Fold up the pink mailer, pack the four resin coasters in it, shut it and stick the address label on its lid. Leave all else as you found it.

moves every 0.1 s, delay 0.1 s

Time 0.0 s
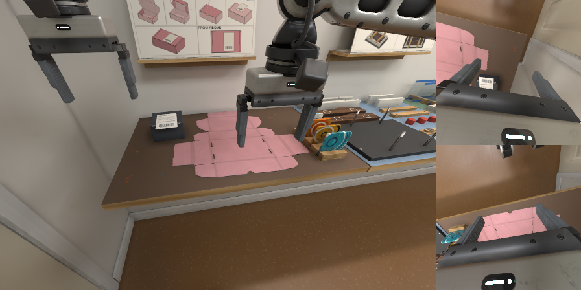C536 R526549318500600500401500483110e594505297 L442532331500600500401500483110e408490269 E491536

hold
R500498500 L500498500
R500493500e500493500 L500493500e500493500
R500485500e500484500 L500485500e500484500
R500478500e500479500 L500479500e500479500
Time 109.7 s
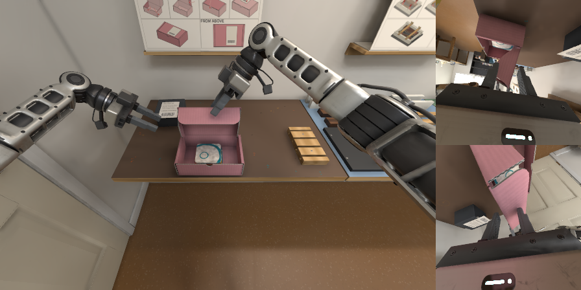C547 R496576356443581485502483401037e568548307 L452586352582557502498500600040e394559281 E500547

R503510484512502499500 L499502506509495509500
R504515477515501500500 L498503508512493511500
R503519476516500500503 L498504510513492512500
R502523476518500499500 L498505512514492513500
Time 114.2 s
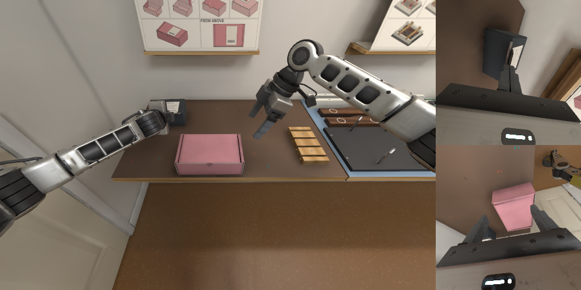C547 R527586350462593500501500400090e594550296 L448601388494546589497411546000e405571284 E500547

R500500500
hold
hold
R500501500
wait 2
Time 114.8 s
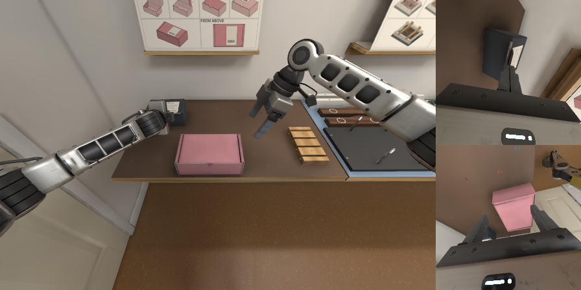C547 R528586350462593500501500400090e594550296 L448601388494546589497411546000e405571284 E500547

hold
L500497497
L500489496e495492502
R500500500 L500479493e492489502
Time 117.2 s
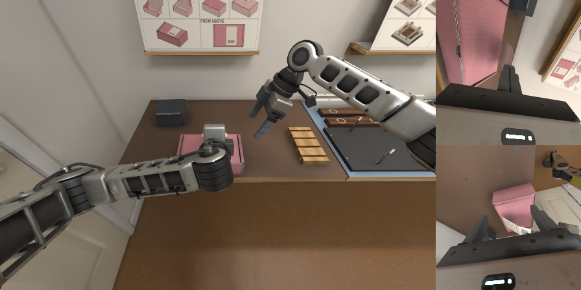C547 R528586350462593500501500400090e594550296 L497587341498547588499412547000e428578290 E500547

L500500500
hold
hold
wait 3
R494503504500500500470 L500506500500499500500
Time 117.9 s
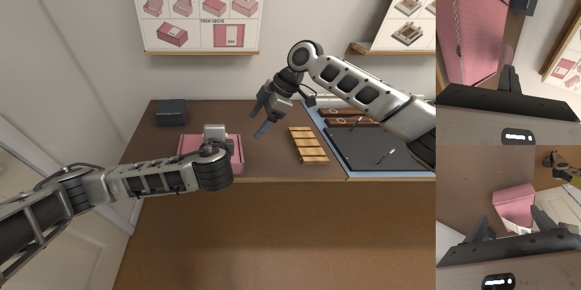C547 R528586350462593500501500400090e594550296 L498587341499547588499412547000e428578290 E500547

R487505508500500500460 L499513499
R479508511500500500460 L500516496502499500500
R474511511500500500460 L499516492504500500500
R466516509500500500460 L500518490507500500500
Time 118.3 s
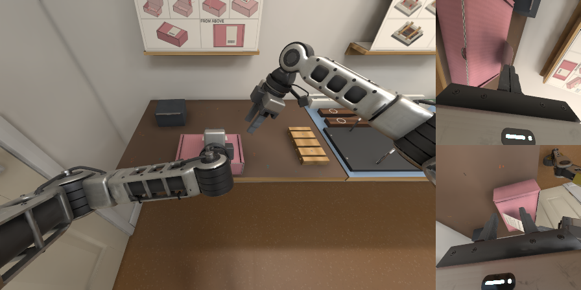C547 R521589353462593500501500400032e586551300 L498592339498545589499411545000e428581287 E500547

R459520507500500500484 L500521490509500500500e497508492
R455523504 L500522493510500500500
R458524501 L499519495510500500500
R470523500e477506504 L500512497507500500500
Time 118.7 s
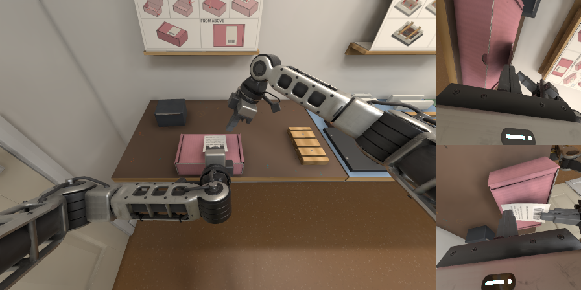C547 R506596356462593499501500400000e575554303 L498599336498535594499406535000e427583285 E500547

R483520500
R493516501
R498513500
R500508500
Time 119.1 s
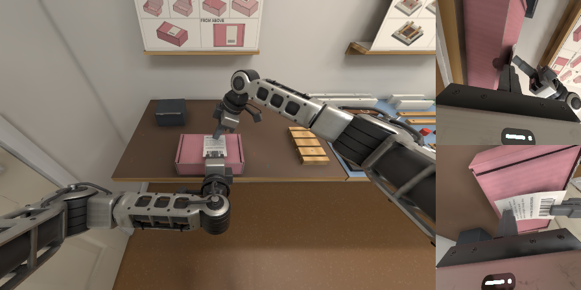C547 R497605356462593499501500400000e568556304 L497602335497529596499404529000e427585283 E500547

hold
hold
hold
L500497499500500500514
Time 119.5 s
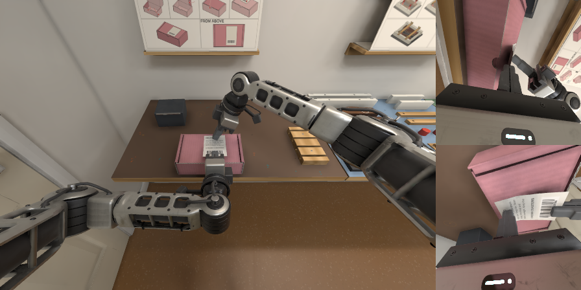C547 R497605356462593500501501400000e568556304 L497602336497529596499404529000e427585283 E500547

L500494497500500500516
L500493490
R501507500500500499516 L500494482499500500504
R501507497 L500494477
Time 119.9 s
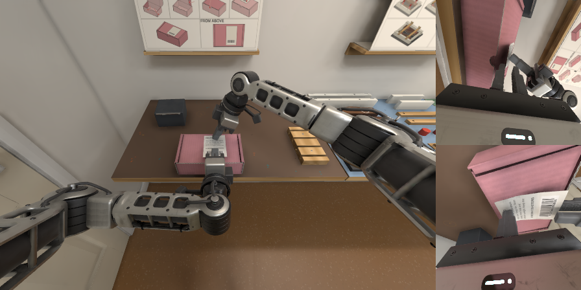C547 R497605356462593500501500400000e568556304 L498600334498529596499404529016e427585283 E500547

R501507493499500500540 L498492474500500500510
R501507490499500500525 L488491478
R501507488499500499528 L476491485500500500510
R501507484 L468490490
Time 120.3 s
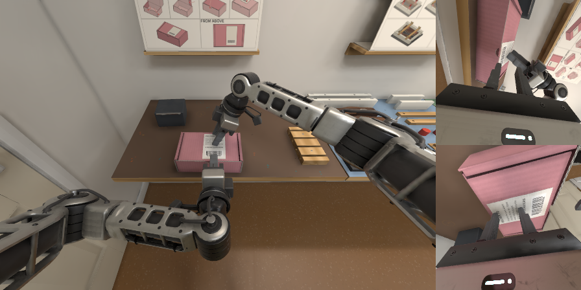C547 R497605354462592501501502400042e570557304 L496597323498529596499404529030e426587281 E500547

R501507486499500500521 L464490494
R501507484 L467491498
R501507488 L475493501
R501506490497500499500 L486496501
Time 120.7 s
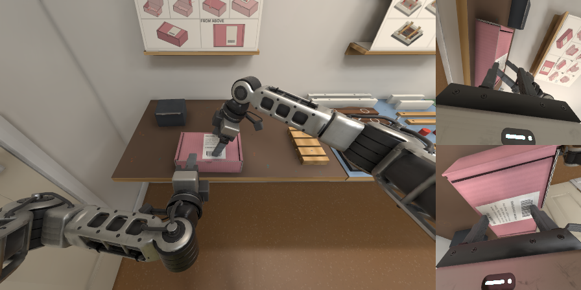C547 R497605349462592503501503400090e574559302 L482593320498529596499404529040e411583277 E500547

L495498501
hold
hold
hold
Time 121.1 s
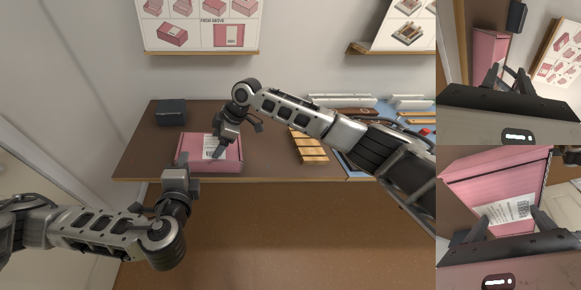C547 R497605347462592503501503400090e575559302 L478592320498529596499404529040e408581276 E500547

hold
R501498496
R503488496
R510473499
R520462500
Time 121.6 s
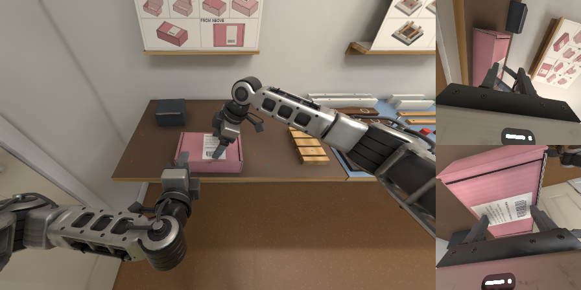C547 R497603346463593501501501400089e575558302 L478592320498529596499404529040e408581275 E500547

R533461496
R542465491e536484490
R547473488e539487485
R546480488e536490483
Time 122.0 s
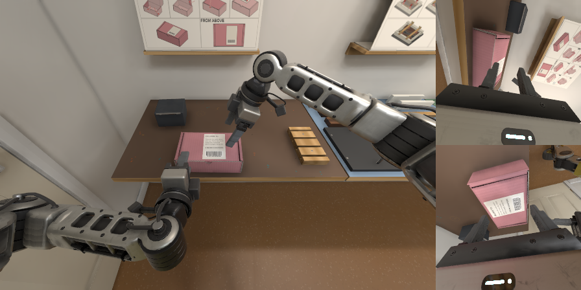C547 R510588344463593501501501400089e586552300 L478592320498529596499404529040e408581275 E500547

R537487490e529493484
R526492493
R514497497
R505500499
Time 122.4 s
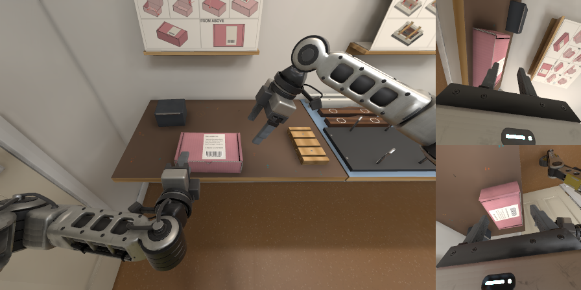C547 R527581340462593501501501400089e599549293 L478592320498529596499404529040e408581275 E500547

hold
hold
hold
hold
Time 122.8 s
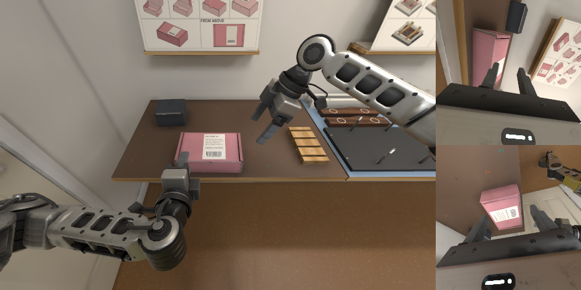C547 R527581340462593500501500400089e599549293 L478592320498529596499404529040e408581275 E500547

hold
hold
hold
hold
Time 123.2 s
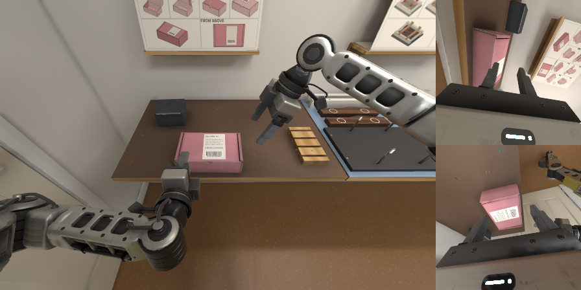C547 R527581340463593500501500400089e599549293 L478592320498529596499404529040e408581275 E500547

done
